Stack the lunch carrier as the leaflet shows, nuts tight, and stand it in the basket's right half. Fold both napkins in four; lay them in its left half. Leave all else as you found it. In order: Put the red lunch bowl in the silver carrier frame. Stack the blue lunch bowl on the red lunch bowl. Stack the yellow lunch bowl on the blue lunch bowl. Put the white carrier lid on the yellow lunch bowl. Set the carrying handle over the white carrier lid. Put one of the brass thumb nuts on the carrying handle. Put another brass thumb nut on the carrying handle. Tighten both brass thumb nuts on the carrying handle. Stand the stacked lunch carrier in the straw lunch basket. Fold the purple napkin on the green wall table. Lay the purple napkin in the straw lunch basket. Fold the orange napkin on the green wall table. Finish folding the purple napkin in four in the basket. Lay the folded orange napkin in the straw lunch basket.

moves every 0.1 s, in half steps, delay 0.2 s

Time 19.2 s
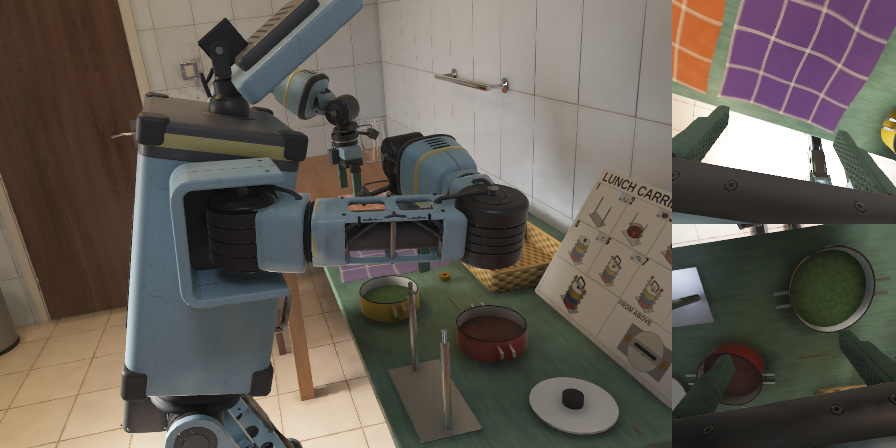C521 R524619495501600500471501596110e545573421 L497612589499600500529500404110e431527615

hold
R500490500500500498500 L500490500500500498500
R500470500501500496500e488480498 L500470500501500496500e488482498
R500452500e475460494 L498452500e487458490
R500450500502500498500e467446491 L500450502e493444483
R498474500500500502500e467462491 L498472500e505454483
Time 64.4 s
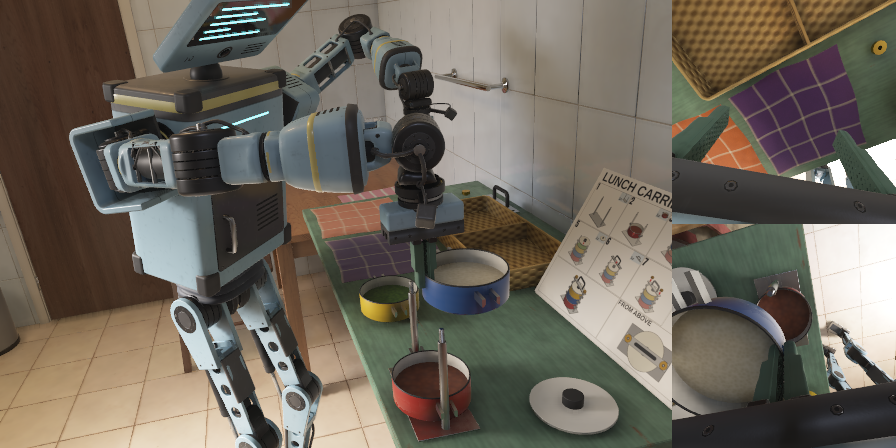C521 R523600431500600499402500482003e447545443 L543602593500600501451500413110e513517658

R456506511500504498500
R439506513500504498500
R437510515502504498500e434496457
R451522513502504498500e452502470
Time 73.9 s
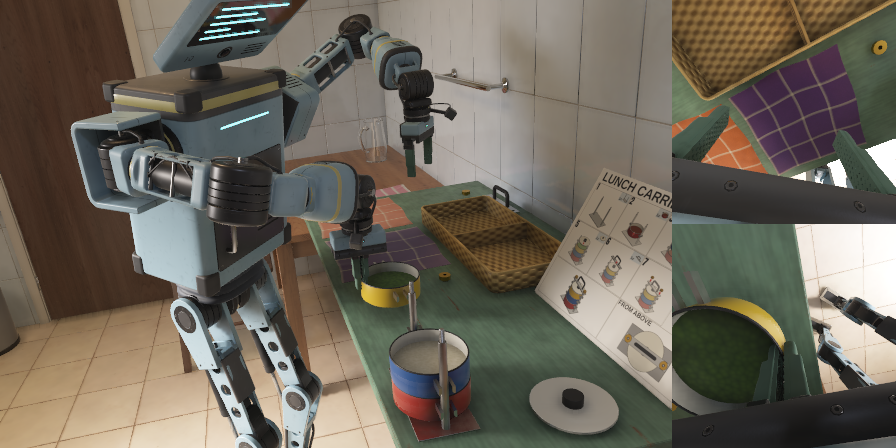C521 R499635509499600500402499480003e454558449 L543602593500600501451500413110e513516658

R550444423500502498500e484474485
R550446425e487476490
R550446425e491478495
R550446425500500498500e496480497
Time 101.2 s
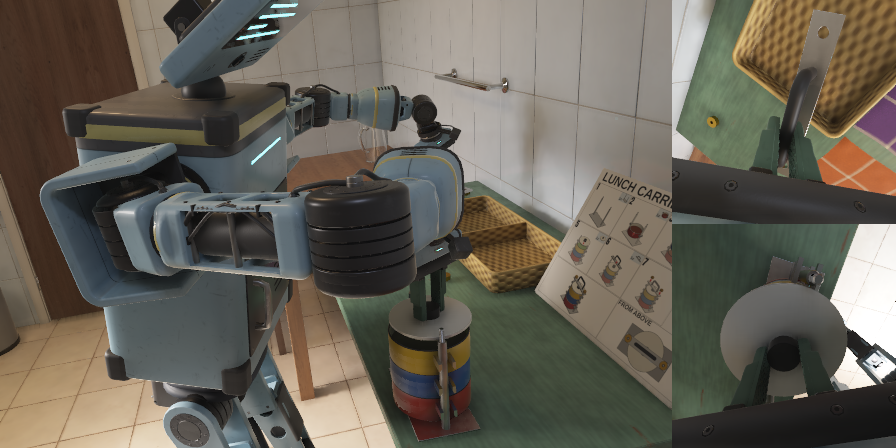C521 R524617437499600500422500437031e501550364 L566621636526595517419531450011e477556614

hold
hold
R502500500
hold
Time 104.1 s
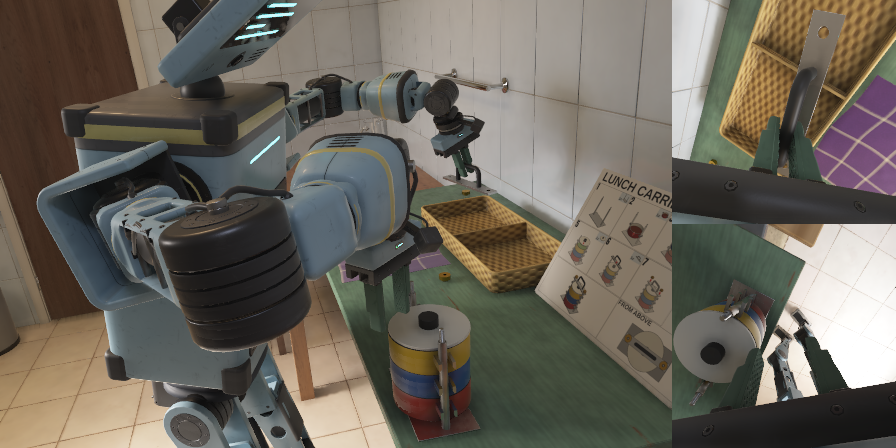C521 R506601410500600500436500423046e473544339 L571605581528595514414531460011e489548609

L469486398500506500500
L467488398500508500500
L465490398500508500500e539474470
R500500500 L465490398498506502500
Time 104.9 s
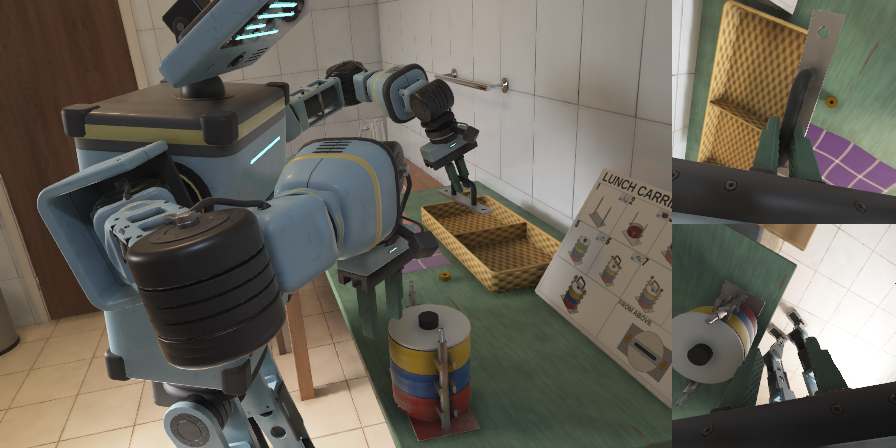C521 R505601408500600500437500422046e472544338 L558600536529595511410531469011e506540595

L465488398500508500500e551470429
L467490400500506502500e548476424
L467486398498506500500e543474418
L467488398498506500500e540474411
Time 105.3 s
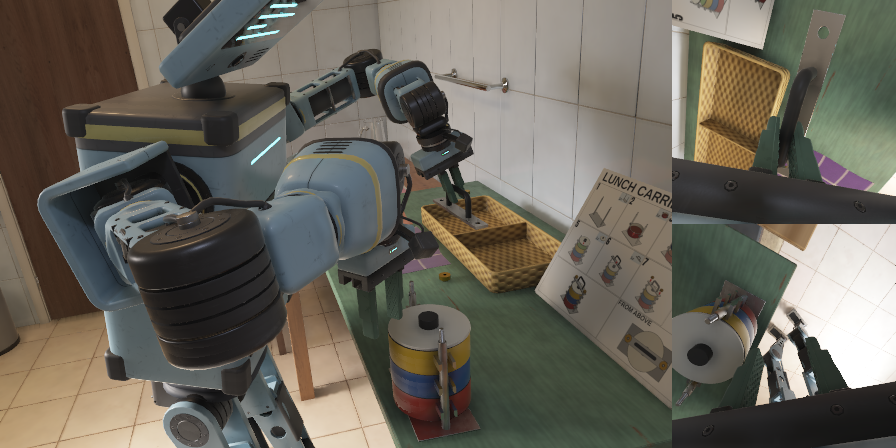C521 R505601408500600500437500422046e472544338 L551598513530595509409531474011e518533579

L467492398500508502500e538480409
L467486396500508500500e531480404
L467486396498506500500e523482400
L465488398498506500500e515484401
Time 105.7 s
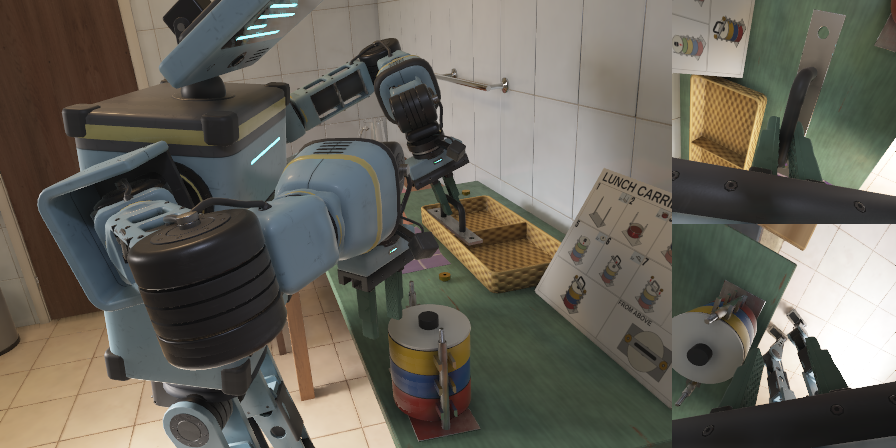C521 R505601408500600500437500422046e472544338 L544595490530595508407531478011e526528559

L465490399500508500500e511490401
L467488400500508500500e503490399
L470490406498506500500e500494407
L474490419498504500500e494494422
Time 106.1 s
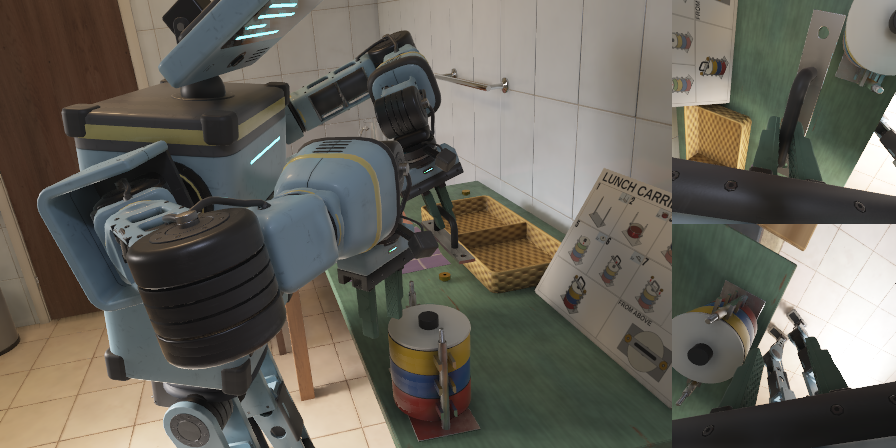C521 R505601408500600500437500422046e472544338 L537592468530595506406531483011e529525536

L481492442500504500500
L489492466
L494500485
L499500494498500500500
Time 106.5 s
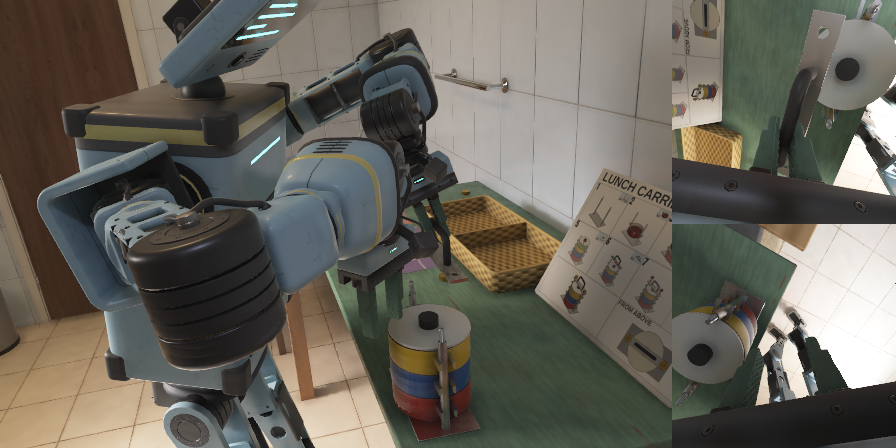C521 R505601408500600500437500422046e472544338 L532590452530595505406531486011e528524523

hold
hold
L498500500
L488512488
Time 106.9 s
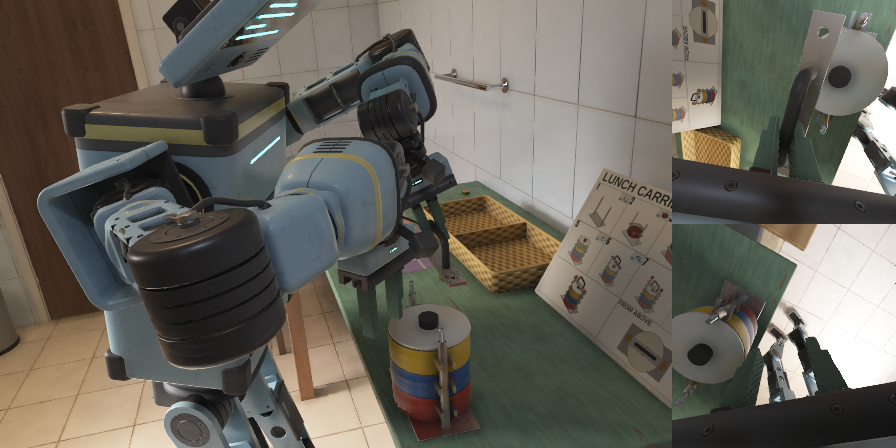C521 R505601408500600500437500422046e472544338 L532591451530595504406531486011e528525523

L478524474
L470534461
L466538458
L474538470500498498500
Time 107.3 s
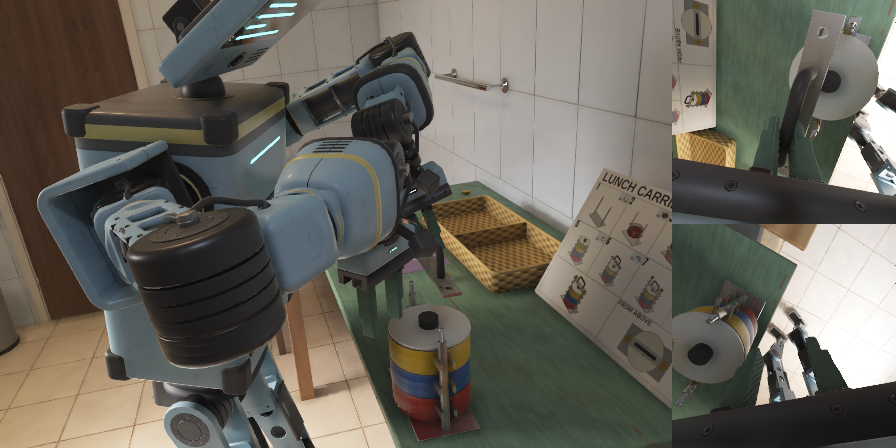C521 R505601408500600500437500422046e472544338 L527595445530595504406531486011e527527516

L488532486
L495518495
L498506500
hold
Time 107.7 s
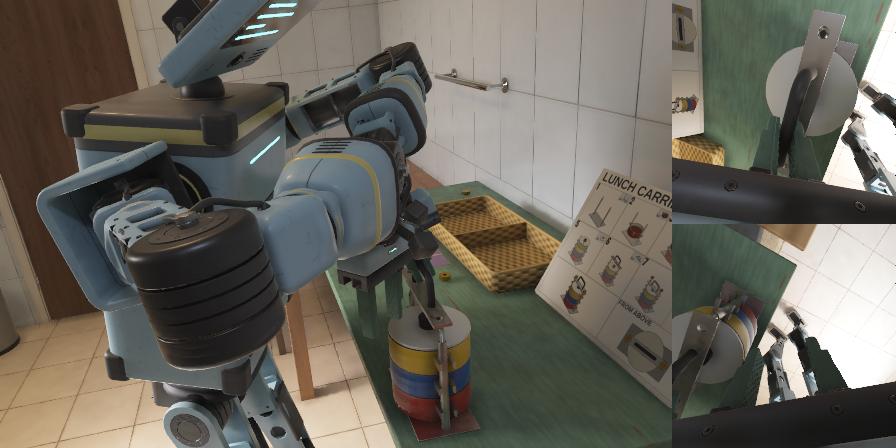C521 R505601408500600500437500422046e472544338 L524602441531595505406531485011e527530510

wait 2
L500502500
L500506500
L500508500
L500508500
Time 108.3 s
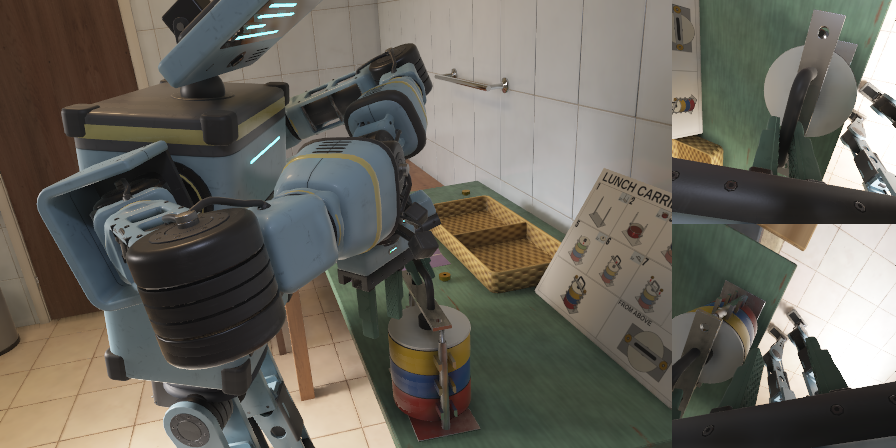C521 R505601408500600500437500422046e472544338 L524602441531595505406531485011e527531510

L500506500
L500506500
L500508500
L500510500
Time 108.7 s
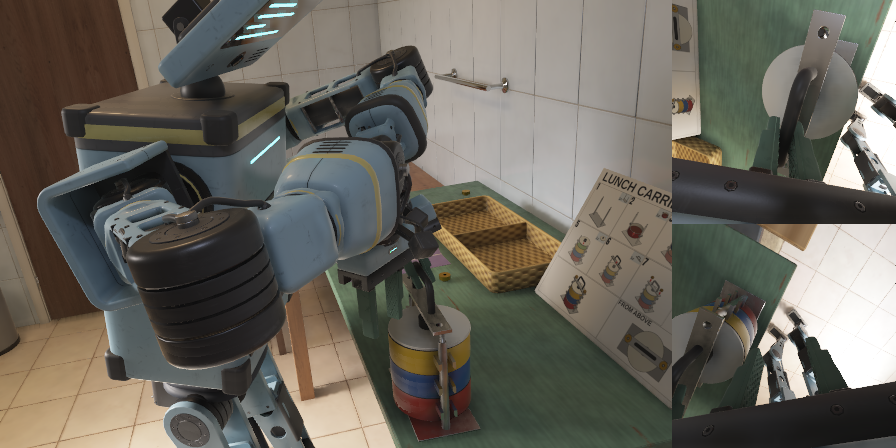C521 R505601408500600500437500422046e472544338 L524604441531595505406531485011e527532510

L500512500
L500510500
L500512500
L500514498
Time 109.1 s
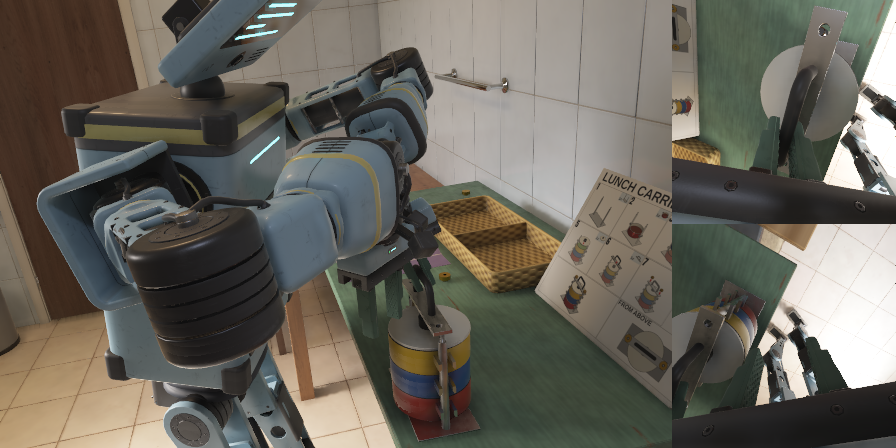C521 R505601408500600500437500422046e472544338 L524605441531595504406532485011e527532510

L500498498
hold
hold
L501498496
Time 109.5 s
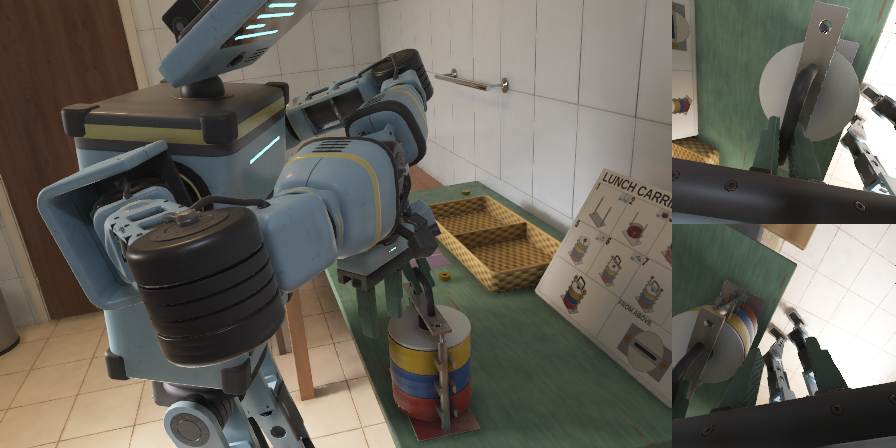C521 R505601408500600500437500422046e472544338 L523606442531595505406531485011e527533509

hold
L501498496498500500500
hold
L501502496
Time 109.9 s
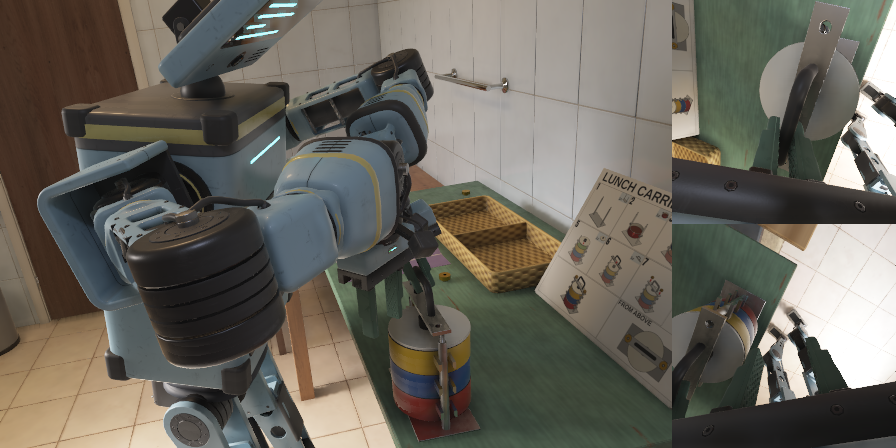C521 R505601408500600500437500422046e472544338 L523606441531595505406531485011e527533509

L501504496
L501508496
L503510496
L503512496
L503514496
L501498496
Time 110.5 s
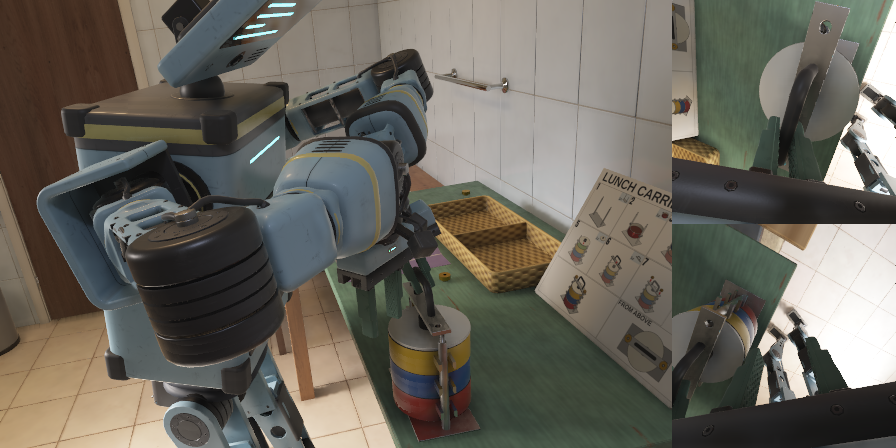C521 R505601408500600500437500422046e472544338 L523606442531595504406531485011e528533510

hold
hold
hold
hold
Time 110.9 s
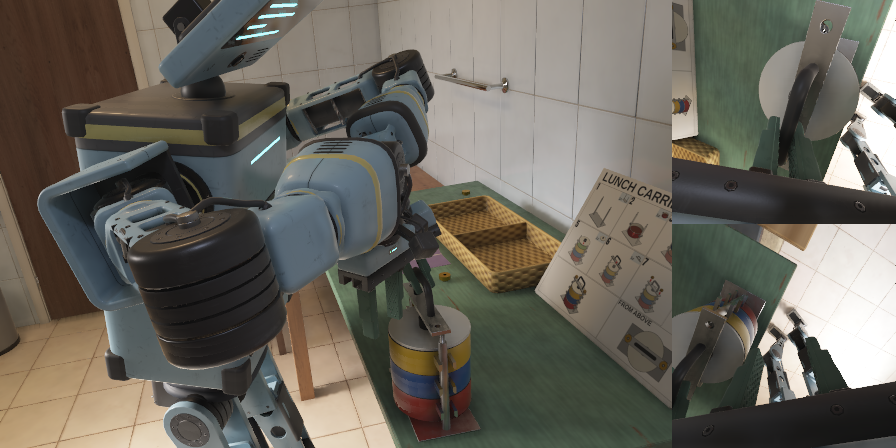C521 R505601408500600500437500422046e472544338 L523606442531595505406531485011e528533510

hold
L503500496
L503504496500500500500
L503506496
L503508496
L503512496
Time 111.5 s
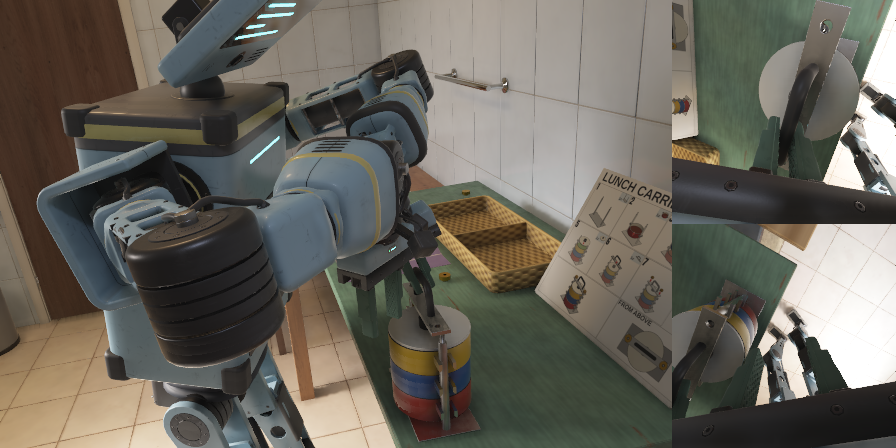C521 R505601408500600500437500422046e472544338 L523606442531595505406531485011e528533510

L503514496
L501500496
hold
hold
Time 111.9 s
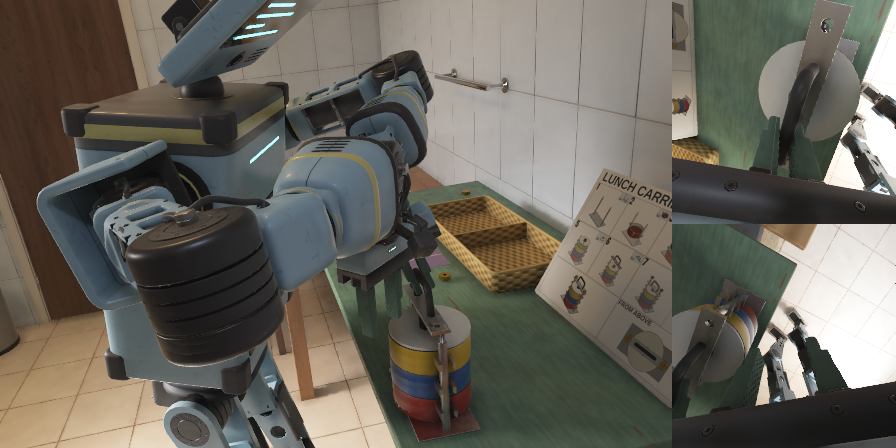C521 R505601408500600500437500422046e472544338 L523607442531595505406531485011e528534510

hold
hold
hold
L503498496
L505500497
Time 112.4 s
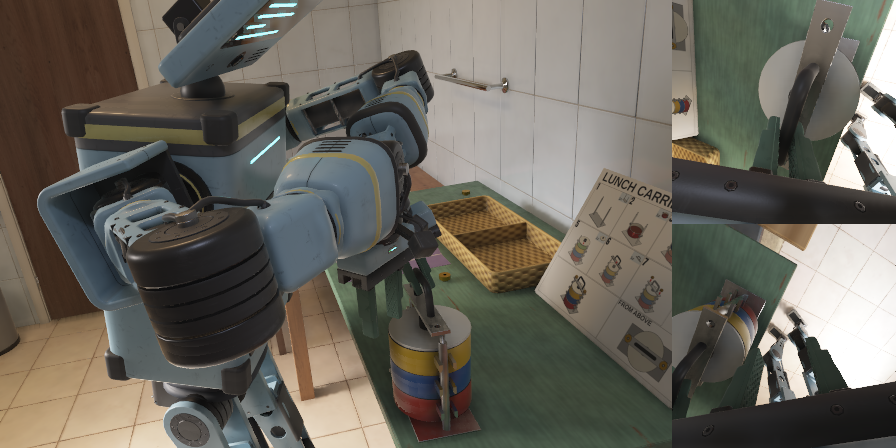C521 R505601408500600500437500422046e472544338 L523607441531595505406531485011e528534509

hold
L504502499
L502502500
L500502500
L498502500
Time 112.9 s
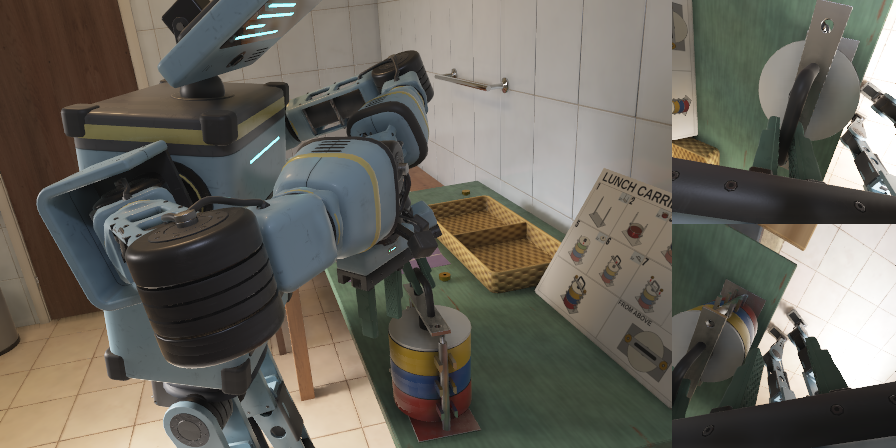C521 R505601408500600500437500422046e472544338 L524607441530595505406531485011e528534510

L496502497
hold
L499502494
hold
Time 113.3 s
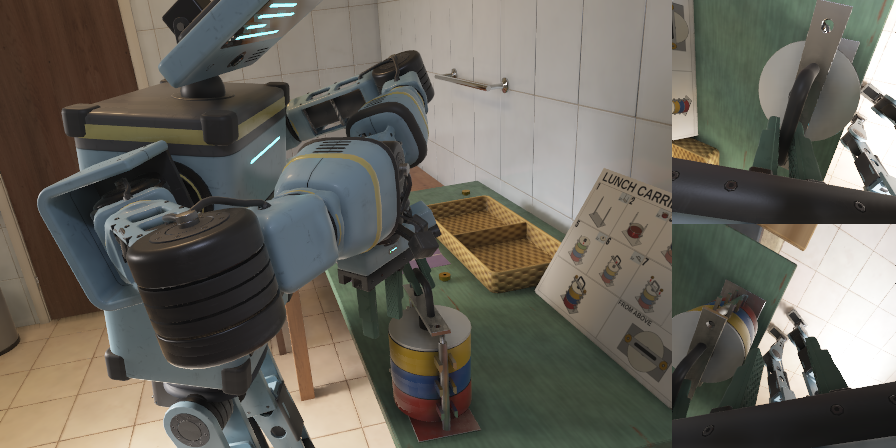C521 R505601408500600500437500422046e472544338 L523607442531595505406532485011e528534509

L501502492
L503502492
L505502495
L507502497
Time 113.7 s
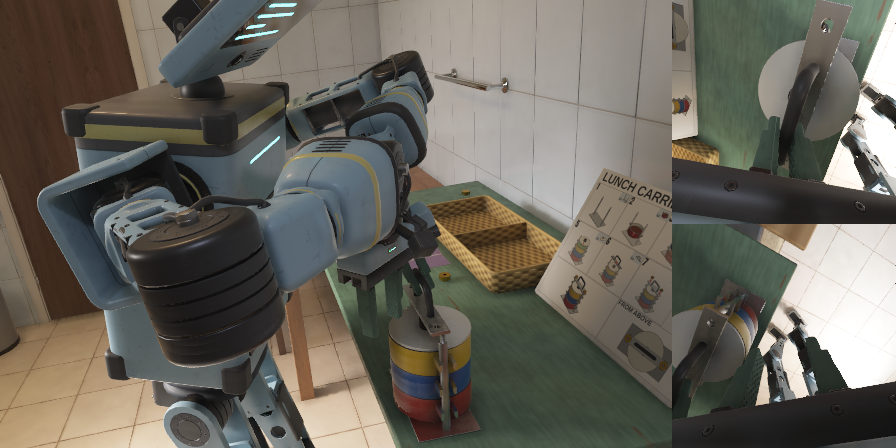C521 R505601408500600500437500422046e472544338 L523607441531595505406531485011e528534509

L506502499
L504502501
L500502500
L500504500
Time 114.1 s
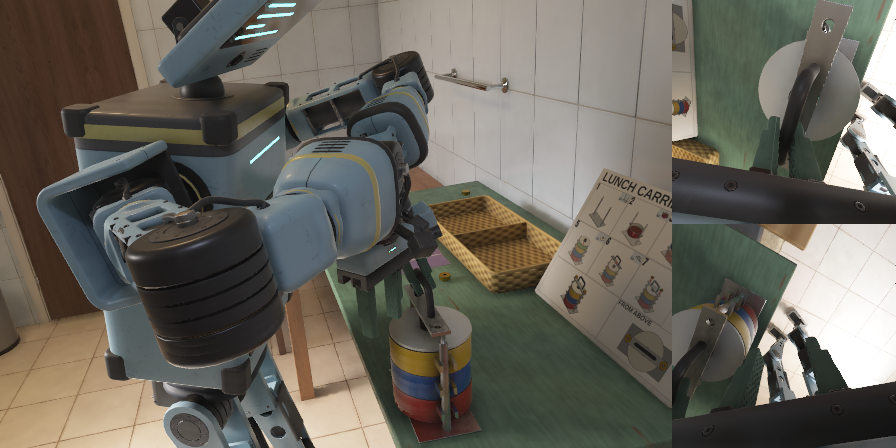C521 R505601408500600500437500422046e472544338 L524607441531595505406531485011e528534510

L498508500
L500510500
L500512498
L500512498
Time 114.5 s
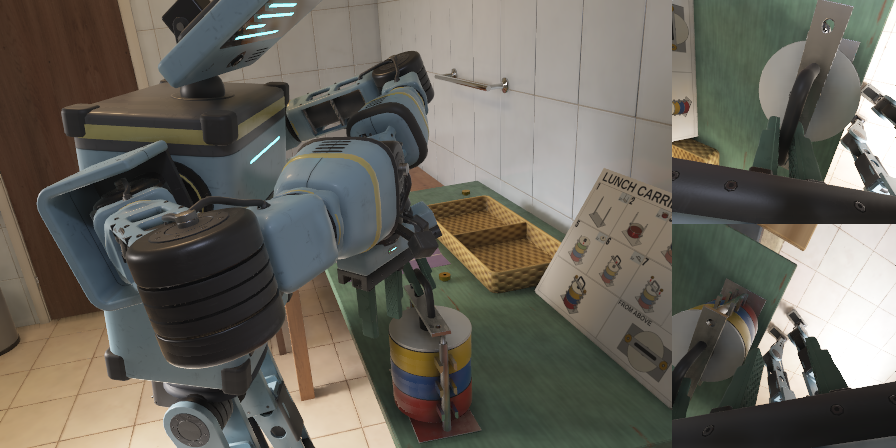C521 R505601408500600500437500422046e472544338 L524607441531595504406532485011e528534510

L500500498500500500500
hold
hold
hold
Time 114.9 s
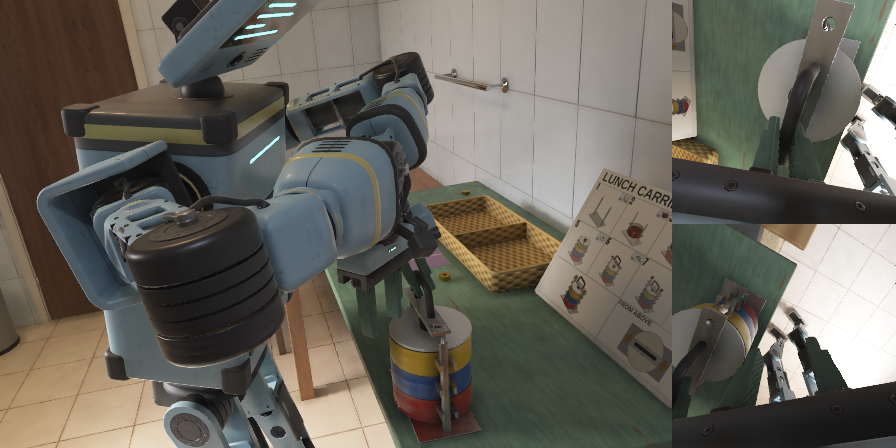C521 R505601408500600500437500422046e472544338 L523608441531595504406532485011e528534510

hold
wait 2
L501502496502502502500
L501504496
L501508496
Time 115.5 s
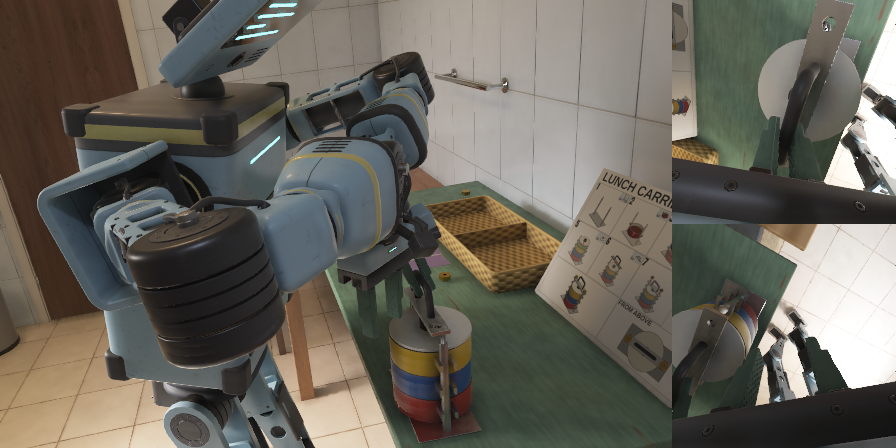C521 R505601408500600500437500422046e472544338 L524607441531595504406531485011e528534510

L501510496
L500512498
L500500498500500500500
hold
hold
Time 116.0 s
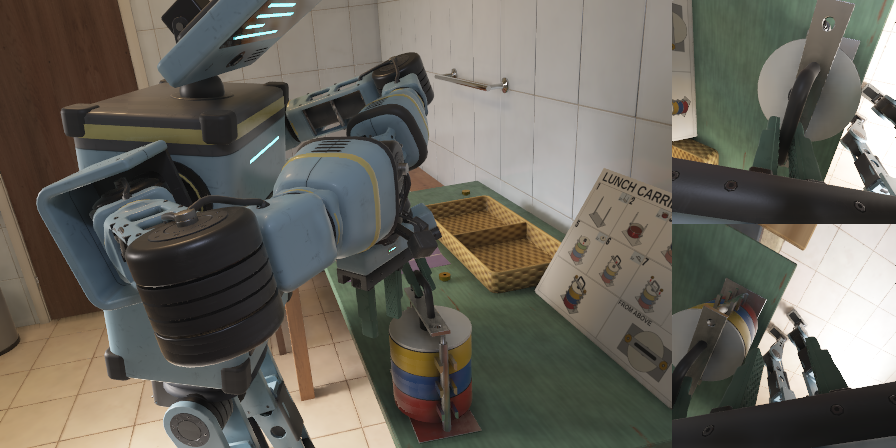C521 R505601408500600500437500422046e472544338 L524608441531595504406531485011e528535510

hold
hold
hold
L500498498
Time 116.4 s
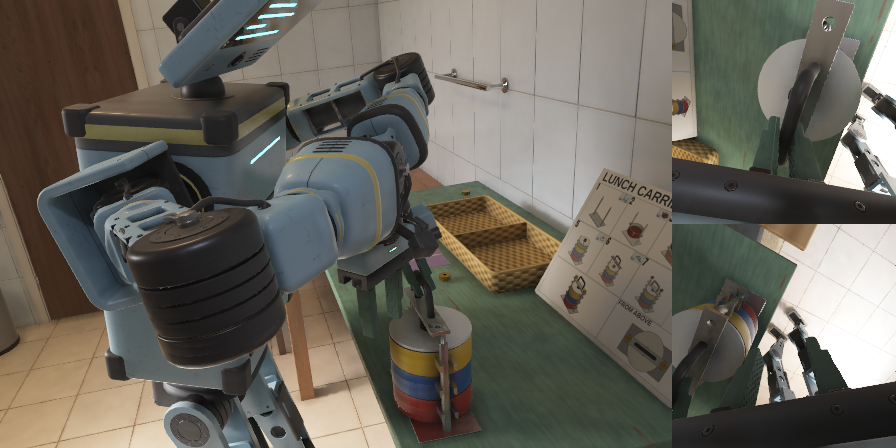C521 R505601408500600500437500422046e472544338 L524608441531595505406531485011e528534510

L502496498500496500500
L502494498500494500500
L502496498500494500500
hold
L502500498
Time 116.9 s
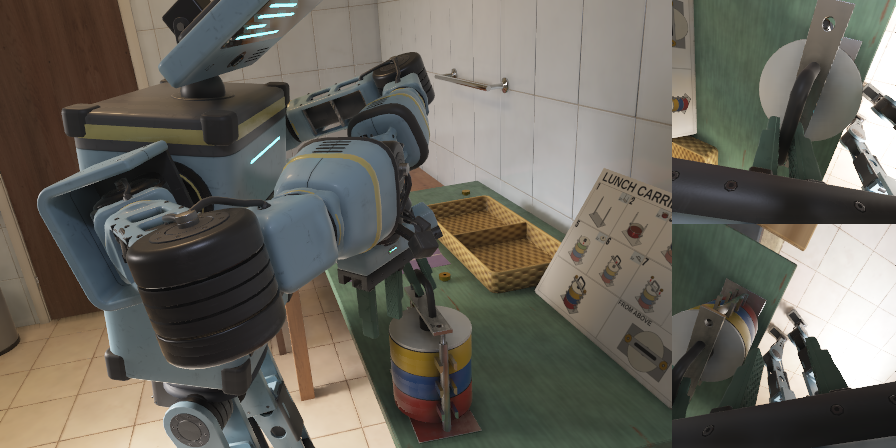C521 R505601408500600500437500422046e472544338 L524607441531595506407531483011e528534509

hold
hold
L500500498500498500500
L500502498502498500500
L500504498506500501500
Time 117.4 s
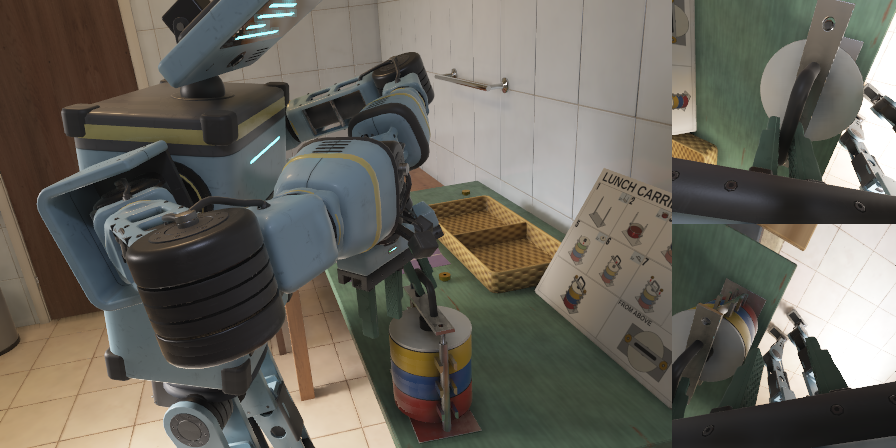C521 R505601408500600500437500422046e472544338 L524607441530595507407531481011e528534509

L500504498506500501500
L500504498506500501500
L500504498506500501500
L500506498506500501500
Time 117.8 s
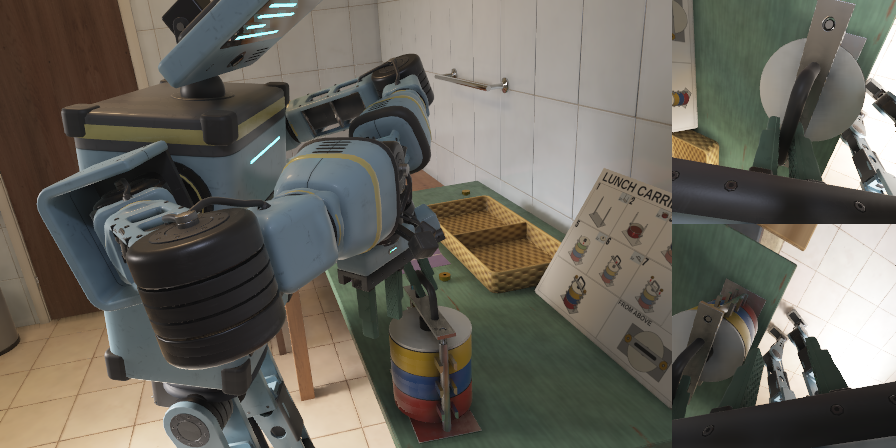C521 R505601408500600500437500422046e472544338 L524608441530595512407531483011e527535506

L500506498506500501500
L500506498506500501500
L500504500
L500502500502500500500e493488493
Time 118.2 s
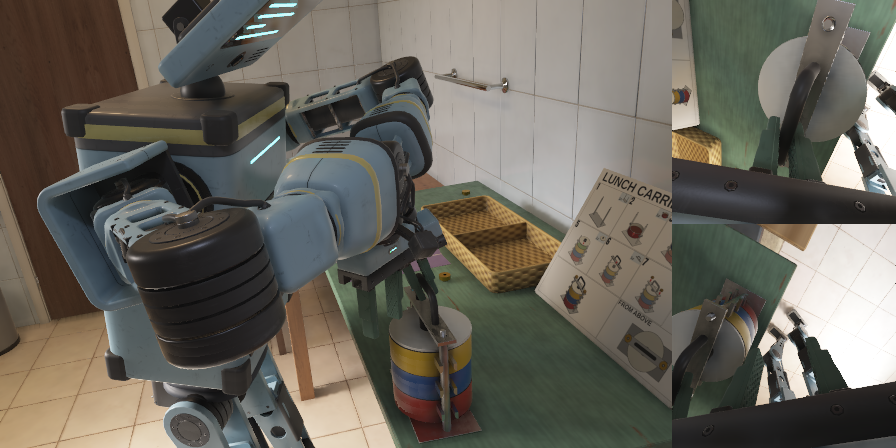C521 R505601408500600500437500422046e472544338 L524609441529594517406531484011e526536503

Le486468488
Le480456487
L500500500e476454486
L502498500e474454486
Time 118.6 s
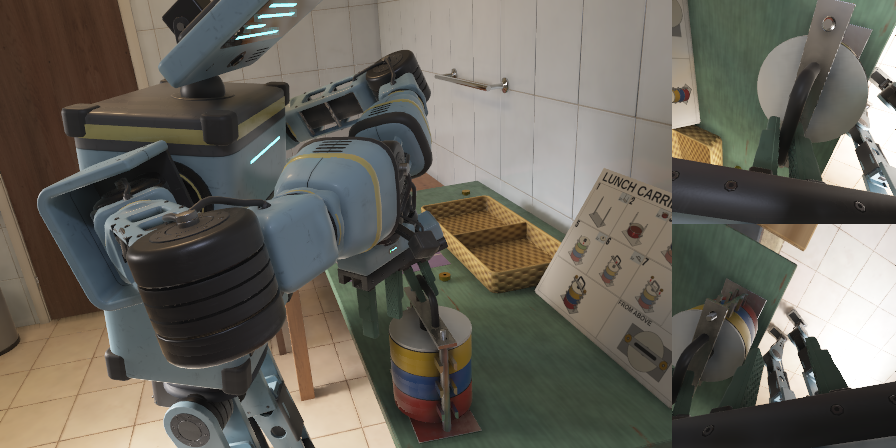C521 R505601408500600500437500422046e472544338 L524610441529594518406531484011e523531501

L502502500e478466486
L502504500e487480490
L502504500e493490493
hold
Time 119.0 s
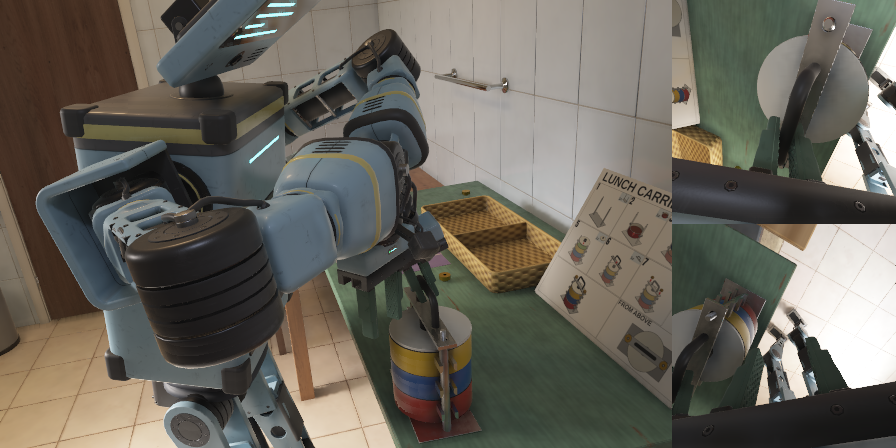C521 R505601408500600500437500422046e472544338 L524610441528594518406531485011e519523499

L500500500
hold
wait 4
L500500500500500500524
hold
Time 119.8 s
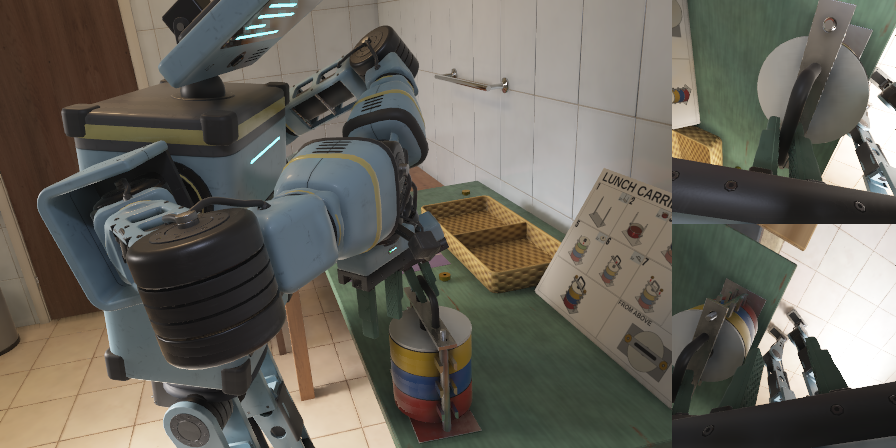C521 R505601408500600500437500422046e472544338 L524610441528594518406531485011e519522499

hold
hold
R500494500 L500492500
R500480500 L500472500
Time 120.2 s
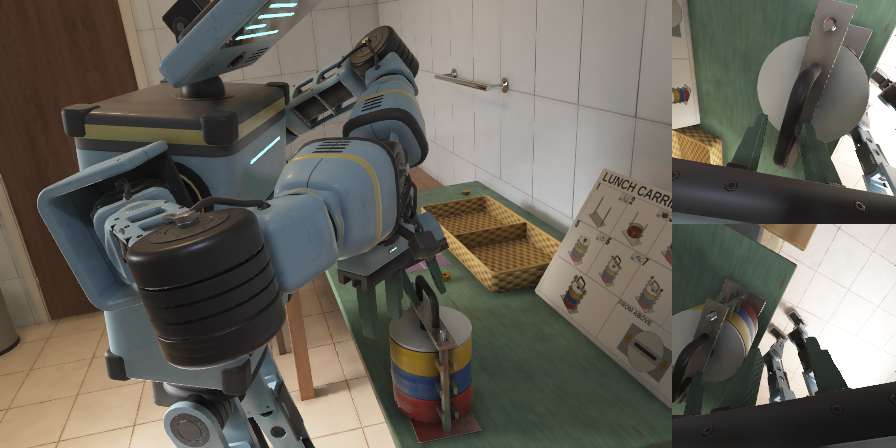C521 R505601408500600500437500422046e472544338 L524610441528594518406531485035e519522499

R500468500 L498450502500498500513
R500466502 L500432502498494500500
R500474502 L509434509494486501500
R500488500 L526462526489476504500
